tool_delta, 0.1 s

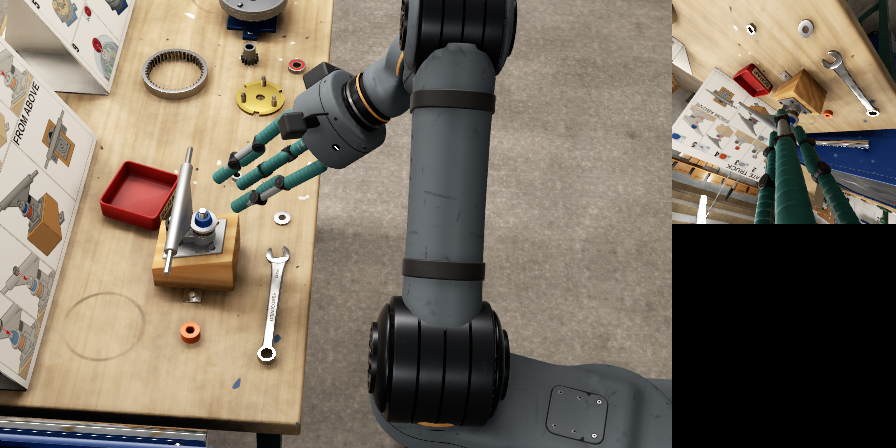R -76 940 821, -72 70 -2, 69 70 -15, 33. Camera 1076, 4 77 63, 100 -5 0

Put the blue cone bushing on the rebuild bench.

R480491507516498481500
